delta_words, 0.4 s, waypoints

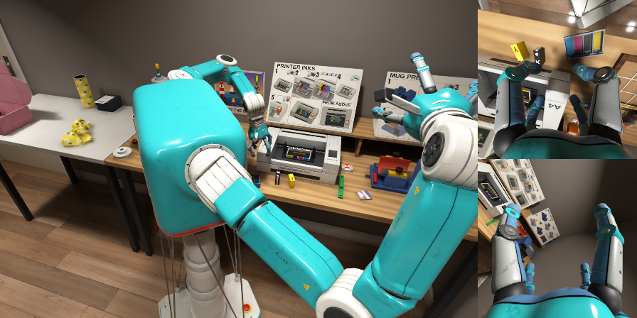R 314 209 461, 30 10 95, 88 -41 -24, 126, tips 0 -73 123, 72 0 123, 0 72 123, -72 0 123. L 85 674 1004, 16 99 2, -79 14 -59, 65, tips 0 39 123, 40 0 123, 0 -39 123, -39 0 123. Base. Camera 1665, -1 58 81, 100 1 0

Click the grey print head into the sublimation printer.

R right 0 tipaway 0 L left 32 down 46 near 15 tipnear 1 ccw 7 tipleft 5 open 43t500523500i523500500m500477500r477500500 B500500500
